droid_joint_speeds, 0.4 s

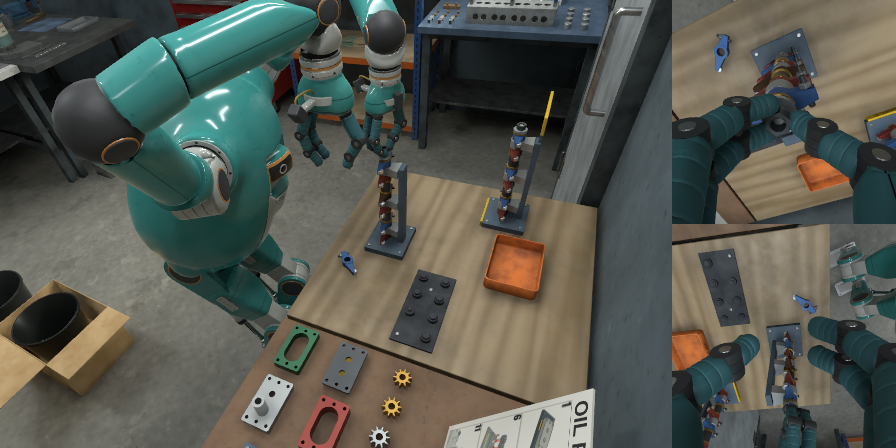R joints 28 140 29 110 -34 95 67, 330 -252 382, 1 0 -100, -91 41 -1, 34, tips 0 -26 146, 12 25 147, -12 25 147. L joints 155 35 -102 89 -45 78 119, 412 -67 280, -1 0 -100, 72 70 -1, 7, tips 0 11 144, 12 -12 146, -12 -13 146. Torso joints 405. Base. Camera 431 -844 780, -14 72 -68, 99 9 -10

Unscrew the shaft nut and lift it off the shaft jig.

[-0.01, 0.00, 0.00, 0.00, 0.00, 0.00, 0.00, 0.73, 0.000, 0.000, 0.000, 0.000, 0.000, 0.000, 0.000, 0.000, 0.000, 0.19, -0.04, -0.25, 0.00, 0.21, -0.13, 1.56, 1.00, 0.000, 0.000, 0.000, 0.000, 0.003, 0.001, 0.000, 0.000, 0.000, 0.001, 0.000, 0.000, 0.000]
